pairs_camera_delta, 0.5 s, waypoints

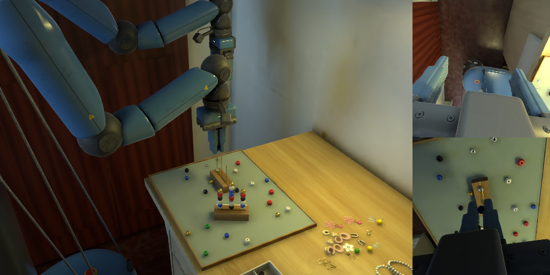R 29 26 1085, 3 86 51, 91 -23 34, 11. L 51 -223 1341, 3 86 51, 37 47 -80, 94. Base. Camera 695, -3 -86 -51

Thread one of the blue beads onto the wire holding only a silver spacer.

R: position x=+1 y=+21 z=+13 grip=-3 | L: position x=+0 y=+0 z=+0 | base forward=+0 left=+0 turn_left=+0.0
